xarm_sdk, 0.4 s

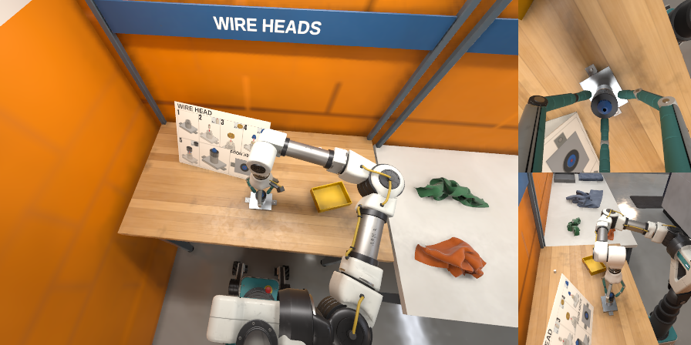R 451 23 78, -1 0 -100, -49 87 0, 52, tips 0 -32 199, 28 17 200, -28 16 199. Base. Head 5 62. Camera 126 1 905, 46 4 -89, 9 -100 0
arm.set_servo_cartesian([451.4, 23.2, 78.1, 179.8, -0.3, -150.4])
arm.set_gripper_position(253)
arm.move_thumb(0.0, -32.4, 199.5)
arm.move_index(28.1, 16.6, 199.6)
arm.move_middle(-27.8, 16.3, 199.4)
base.move(0.0, 0.0, 0.0)
head.move(4.9, 62.1)

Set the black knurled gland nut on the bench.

arm.set_servo_cartesian([451.5, 23.0, 77.7, 179.8, -0.3, -149.8])
arm.set_gripper_position(202)
arm.move_thumb(0.0, -27.4, 199.5)
arm.move_index(24.1, 13.6, 199.6)
arm.move_middle(-23.8, 13.3, 199.4)
base.move(0.0, -0.1, 0.0)
